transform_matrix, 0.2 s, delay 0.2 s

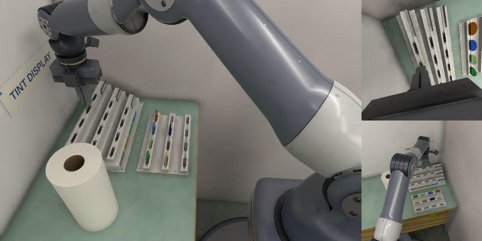R 600 -320 118, 0 1 -100, -100 1 0, 2. Base. Camera 317 182 563, 2 -71 -71, -100 -6 3
matrix: -0.011 -1.000 -0.003 0.600 -1.000 0.011 0.006 -0.320 -0.006 0.003 -1.000 0.118; gripper: 0.002
base: 0.000 0.000 0.000

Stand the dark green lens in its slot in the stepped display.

matrix: -0.011 -1.000 -0.003 0.600 -1.000 0.011 0.007 -0.320 -0.007 0.003 -1.000 0.107; gripper: 0.000
